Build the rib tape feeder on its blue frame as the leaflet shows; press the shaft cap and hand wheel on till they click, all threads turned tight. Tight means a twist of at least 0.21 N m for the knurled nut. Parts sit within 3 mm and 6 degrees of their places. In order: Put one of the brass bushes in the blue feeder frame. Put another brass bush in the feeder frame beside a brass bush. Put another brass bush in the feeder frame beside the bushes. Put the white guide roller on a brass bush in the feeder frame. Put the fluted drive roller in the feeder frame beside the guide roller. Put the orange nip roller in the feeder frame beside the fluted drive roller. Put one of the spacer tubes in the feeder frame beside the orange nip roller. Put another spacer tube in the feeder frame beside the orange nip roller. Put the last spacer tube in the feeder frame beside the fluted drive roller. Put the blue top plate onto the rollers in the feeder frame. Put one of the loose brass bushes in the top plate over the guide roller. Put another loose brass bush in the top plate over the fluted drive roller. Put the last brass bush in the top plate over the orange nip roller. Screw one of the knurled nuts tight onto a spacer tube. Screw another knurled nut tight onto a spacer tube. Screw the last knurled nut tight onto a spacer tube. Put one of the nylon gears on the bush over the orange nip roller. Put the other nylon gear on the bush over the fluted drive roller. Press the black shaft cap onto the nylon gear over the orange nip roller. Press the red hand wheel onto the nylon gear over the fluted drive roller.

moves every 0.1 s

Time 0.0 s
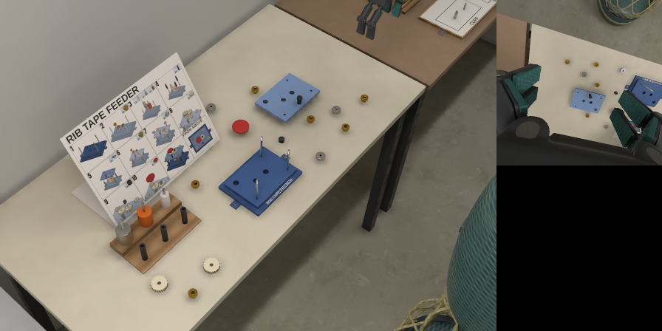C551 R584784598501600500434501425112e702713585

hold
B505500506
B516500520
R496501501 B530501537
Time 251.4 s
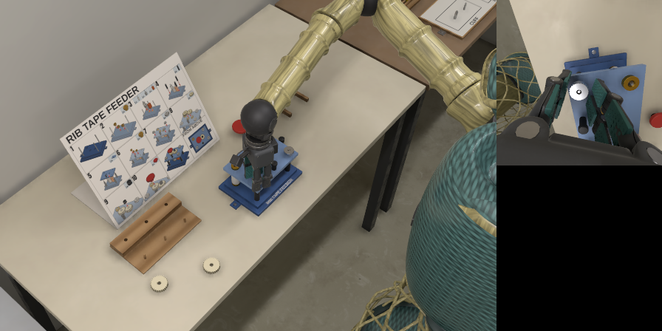C551 R502842512501600501459500591036e574766607

hold
R500500499500501500478
hold
hold
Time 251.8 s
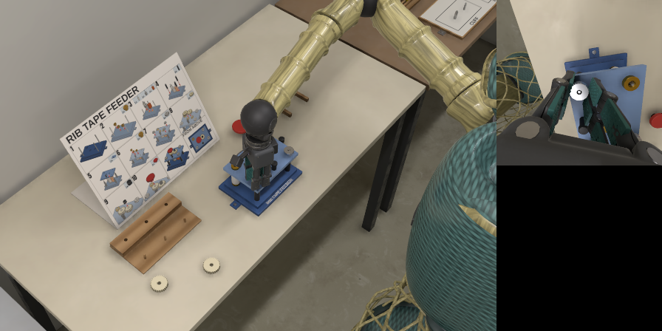C551 R502842512501600501459500591025e574766607

hold
R500500500500503500500
R500500500500521500500
R500500500500541500500e501489497
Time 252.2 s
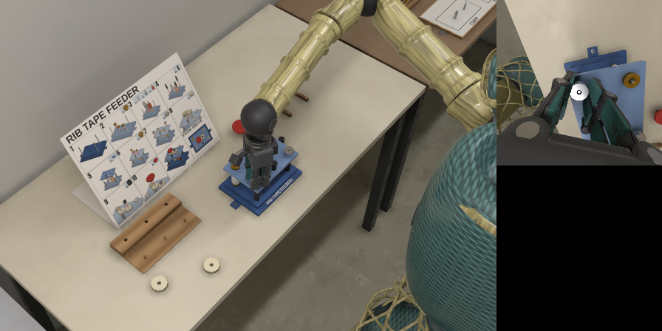C551 R502842512501600500472500596025e574765606

R500500500500549500500e501490497
R500500500500551500500e501489497
R500500500500551500500e500488495
R500500500500551500500e501486495
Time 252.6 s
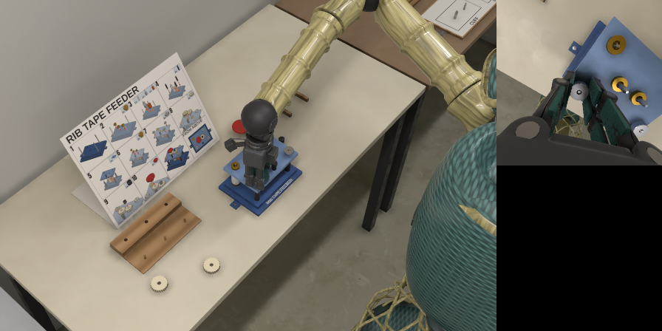C551 R502842512501600500537499593025e574760605

R500500500500550500500e500489495
R500500500500551499500
R500500500500551499500e500486494
R500500500500551499500e500487494
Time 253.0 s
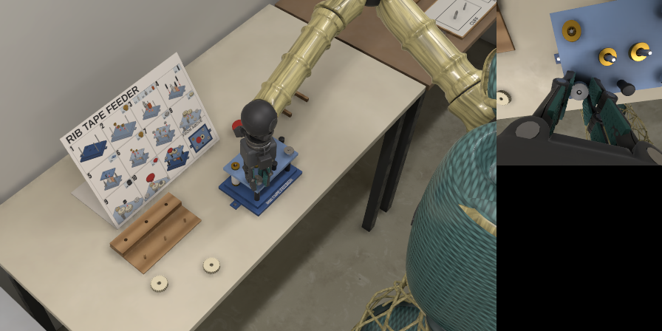C551 R502842512501600500591499541025e575754603

R500500500501551499500e500486493
R500500500501551499500
R500500500500551499500e500483491
R500500500500551499500e500485492
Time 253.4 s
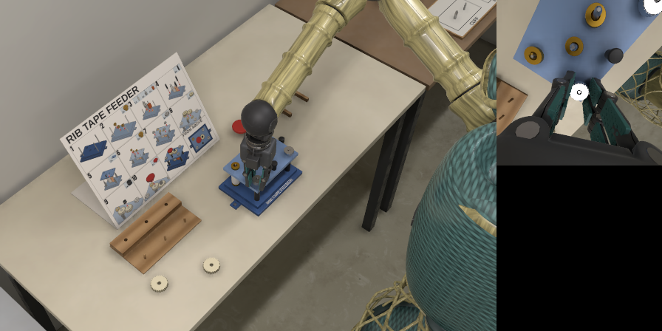C551 R502842512500600501590500456025e575747600

R500499500500551499500e500484491
R500499500500551499500e500483490
R500499500500551499500e500482489
R500499500500551499500
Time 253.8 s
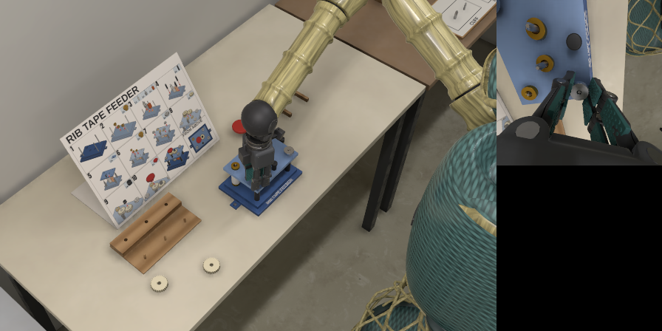C551 R502842512500600501533501406025e575740596

R500499499500550499500e501481487
R500499499500551499500
R500499499500551499500e501480486
R500499499500551499500
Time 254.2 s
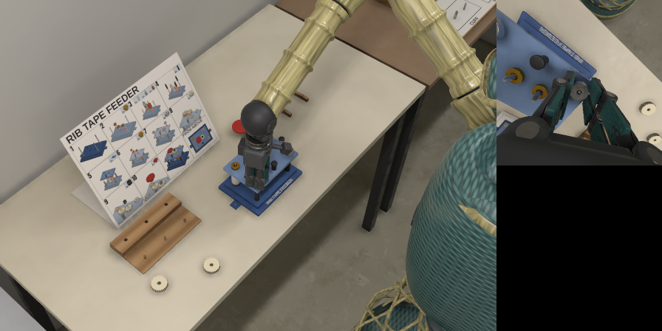C551 R502842512501600501459501409025e576731589

R500499499500551500500e501478483
R500499499500551500500
R500499499500551500500e502476478
R500499499500551500500
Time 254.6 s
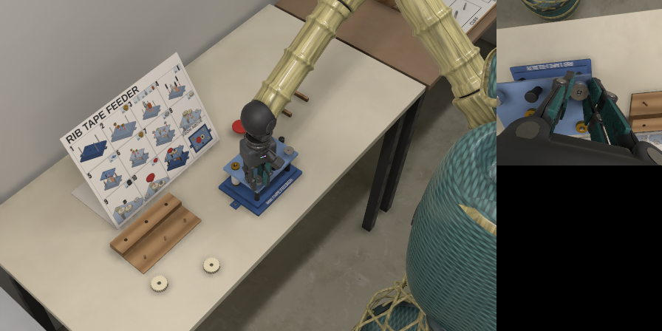C551 R502842512501600500407501464025e576721581

R500499498500551500500e501476474
R500499498500548500500
R500499498500529500500
R500499498500510500500
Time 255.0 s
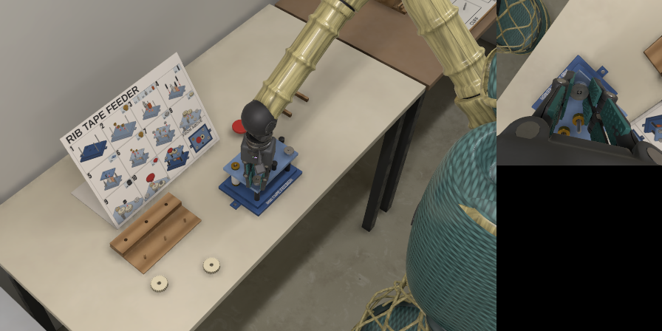C551 R502842512500600500404500527025e577712570

hold
hold
R500499498500496500511
R500499498500492500500e499507508
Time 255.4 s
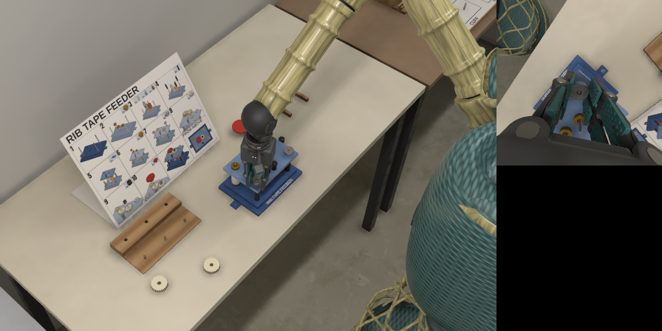C551 R502842512500600500404500526026e577711570

R500499499500484500500
R500500501500476500500
R500500500500464500500e499520522
R500500499500453500500
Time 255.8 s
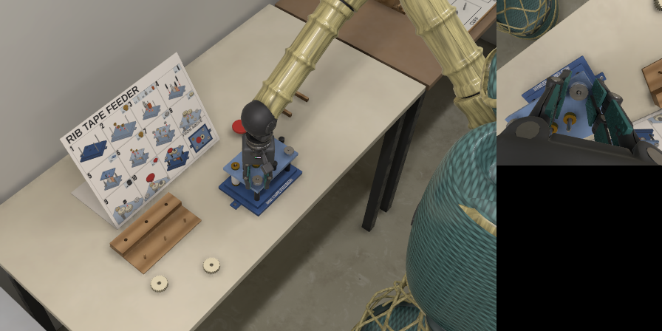C551 R502842512500600500400500499036e577717577

R500501500500448500500e498527526
R500500500500447500500
R500500500500448500500e498526522
R500500500500448500500
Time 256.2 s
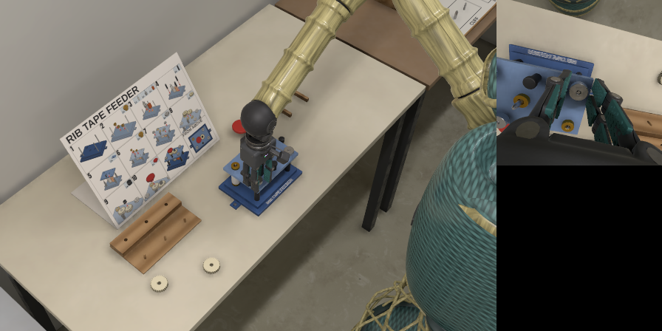C551 R502842512501600501437501422036e576728587

R500501500500448500500e498524517
R500500500500447500500e499524517
R500500500500448500500e499522515
R500500500500448500500e498520512
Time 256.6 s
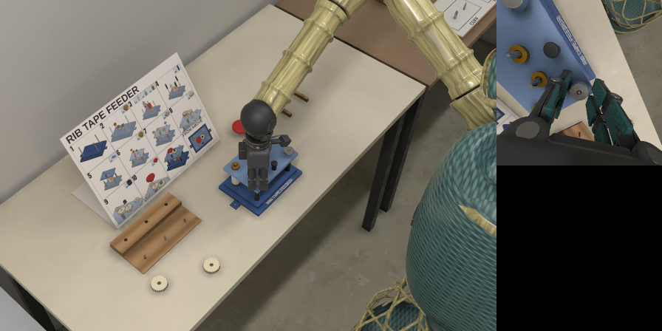C551 R502842512501600501502501400036e575738594

R500500500500448500500e499519511
R500500499500447500500e499519511
R500500499500448501500
R500501500500448501500e499517509
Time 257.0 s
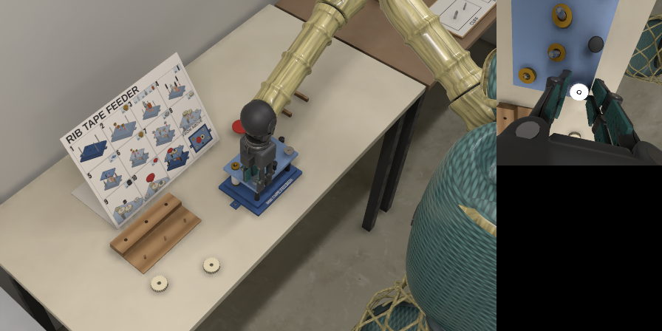C551 R502842512501600501579500439036e575746599

R500500500500448500500e499519509
R500501500500448500500e499518508
R500500500500448500500
R500499499500448500500e499514506
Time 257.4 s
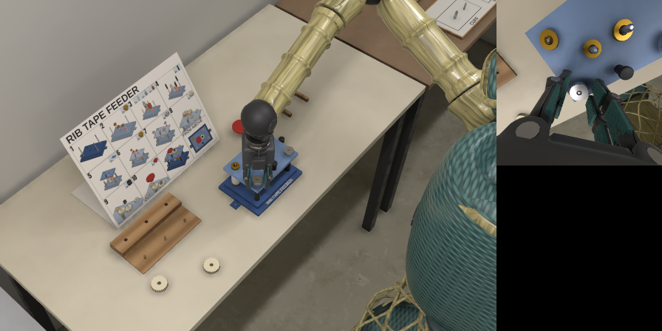C551 R502842512501600501600499504036e575753602

R500500499500448500500e499517507
R500501500500448500500
R500501500500447500500e499514505
R500499499500447501500e500514506
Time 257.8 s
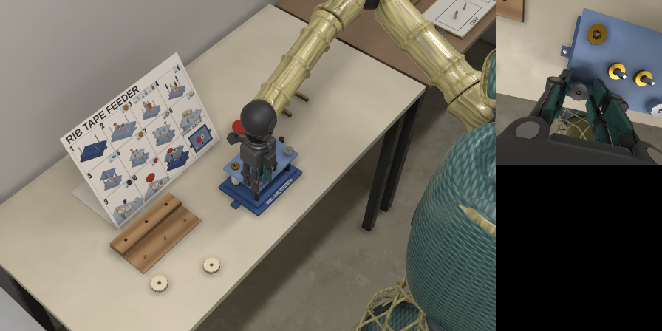C551 R502842512501600501560499580036e574759604

R500500500500448501500e500515506
R500500500500448500500
R500501500500448500500e499512503
R500500499500453500500
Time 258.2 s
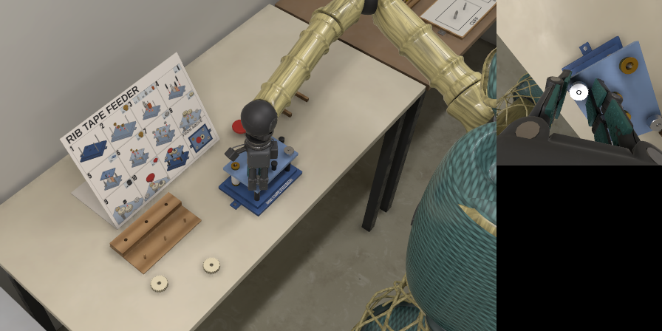C551 R502842512500600501485499599036e574765606

R500500500500469500500e499509502
hold
hold
hold
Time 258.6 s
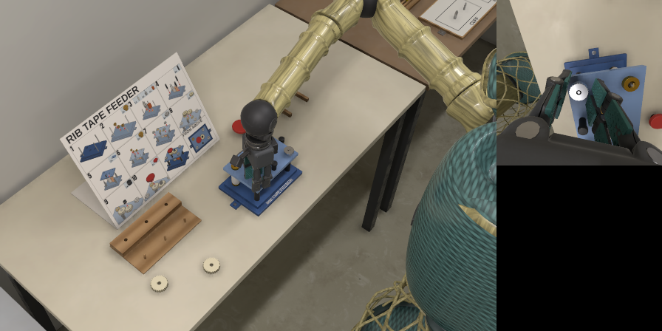C551 R502842512501600501459500591036e574767607

R501500500500500500478
hold
hold
hold
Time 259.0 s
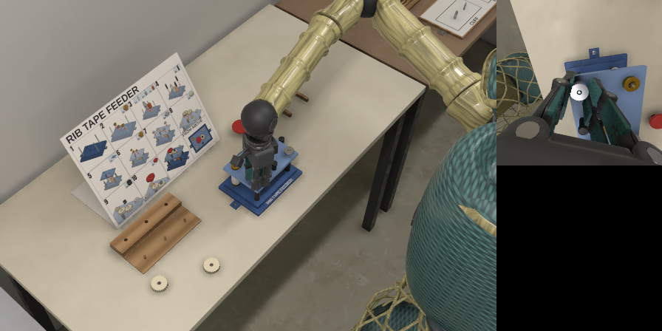C551 R502842512501600500458500591024e574767607

R500499500500503500500
R500500500500520500500
R500500500500539500500e500491497
R500500500500548500500
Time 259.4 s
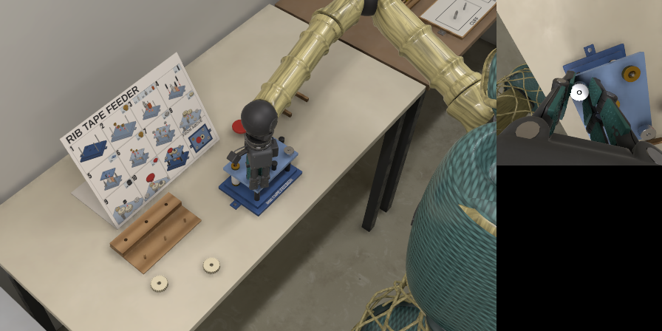C551 R502842512500600500478500598024e574765606

R500499500500551500500e500490496
R500499500500551499500
R500499500500551499500e500487495
R500499500500551500500e501486495
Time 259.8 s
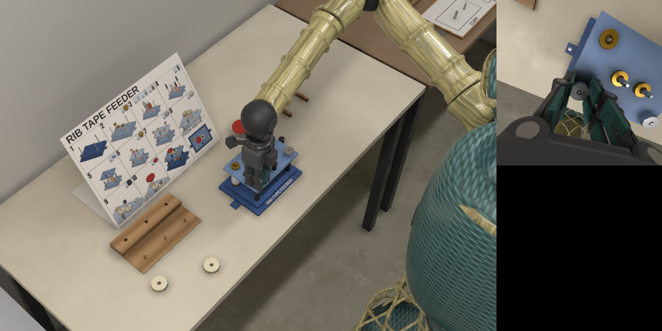C551 R502842512501600500560499580024e574760605

R500499500501551500500e500486494
R500499500501550499500
R500499500500551499500e500485493
R500499500500552499500e500487494
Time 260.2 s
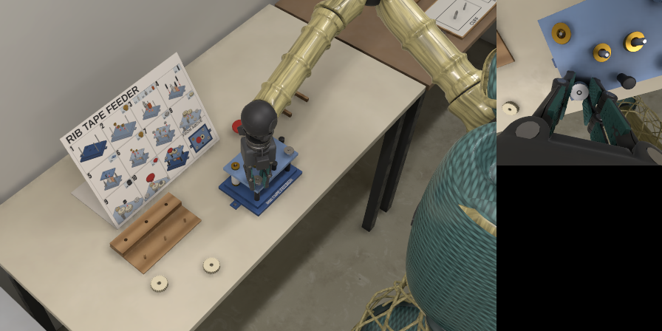C551 R502842512501600501597499525024e575754603

R500499500500551499500
R500499500500550499500e500484492
R500499500500551499500e500485492
R500499500500551499500e500484491
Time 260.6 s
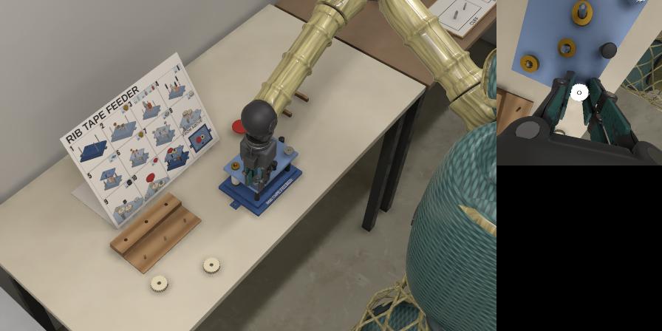C551 R502842512500600501582500443024e575747600

R500499499500552499500e500483490
R500499499500551499500
R500499499500550499500e501482489
R500499499500551499500
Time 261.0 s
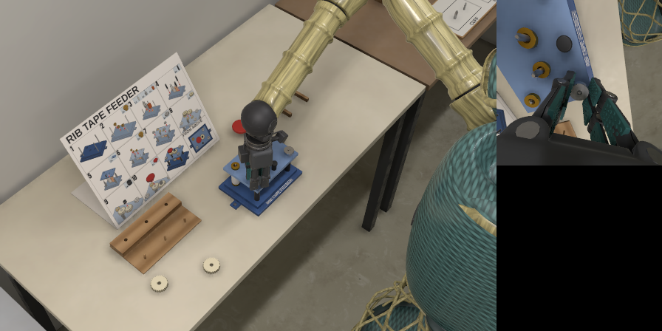C551 R502842512501600501518501402024e575739595

R500499499500551499500e501481487
R500499499500550499500e501482488
R500499499500550499500e501480485
R500499499500551500500e501478483
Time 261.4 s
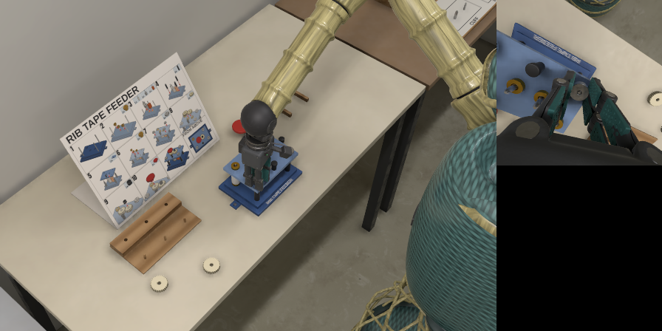C551 R502842512501600500444501417024e576730589

R500499499500551500500
R500499499500551499500e501476479
R500499499500551499500e501477478
R500499499500551499500e501476475
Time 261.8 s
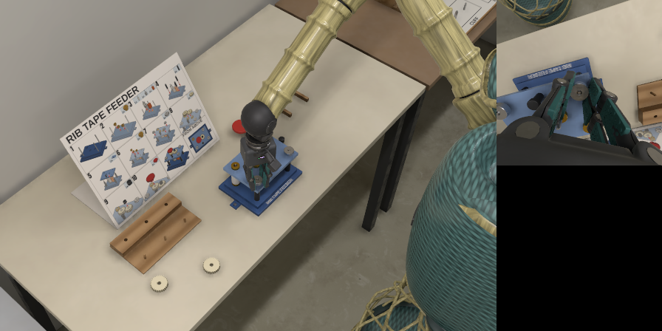C551 R502842512501600500402501480024e577720580

R500499499500548499500e500476473
R500499499501531500500
R500499499501512500500e500495493
hold
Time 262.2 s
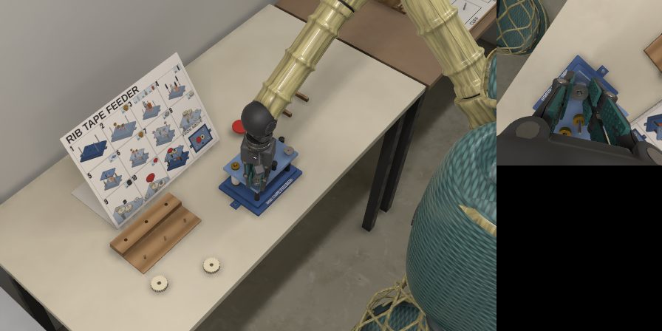C551 R502843512501600501404500527024e577713572

hold
hold
hold
R500499499500496500512
